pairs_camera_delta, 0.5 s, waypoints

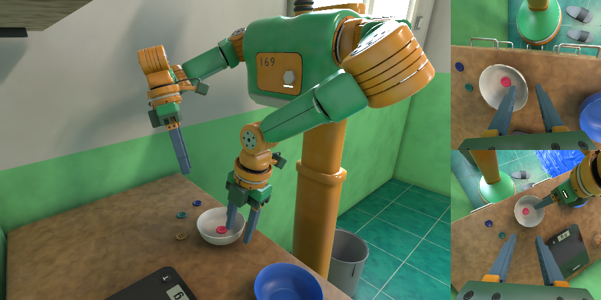R -87 35 569, 25 95 19, 10 17 -98, 38. L 28 172 555, -13 85 50, 73 43 -54, 38. Camera 415, -3 -92 -38

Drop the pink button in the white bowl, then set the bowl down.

R: position x=+1 y=+0 z=+0 rotation rx=+0.3 ry=+0.0 rz=+0.1 | L: position x=+3 y=-68 z=-35 rotation rx=-0.3 ry=+0.6 rz=-0.2
